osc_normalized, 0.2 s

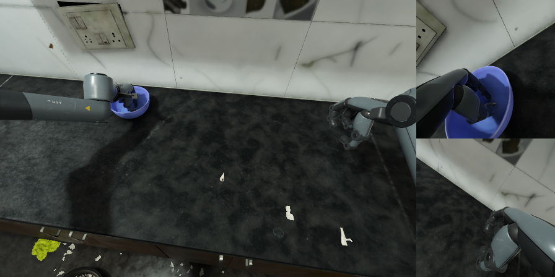R 558 -398 191, -5 15 -99, 99 10 -4, 17, tips 17 23 107, 26 70 109, 6 44 75, -13 40 67. L 743 233 25, 6 1 -100, -98 -18 -6, 4, tips 17 -31 124, 25 -60 124, 6 -44 72, -13 -40 64. Camera 211 -139 584, 60 9 -80, 14 -99 -1

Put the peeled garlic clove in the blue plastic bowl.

[0.000, 0.000, 0.000, 0.000, 0.000, 0.000, 0.64, 0.000, 0.000, 0.000, 0.000, 0.000, 0.000, 0.000, 0.000, 0.000, 0.000, 0.000, 0.000, 0.001, 0.000, 0.074, 0.000, 0.000, 0.000, 0.76, 0.000, 0.033, 0.000, 0.006, -0.039, 0.006, 0.000, 0.001, 0.007, 0.000, 0.000, 0.000]
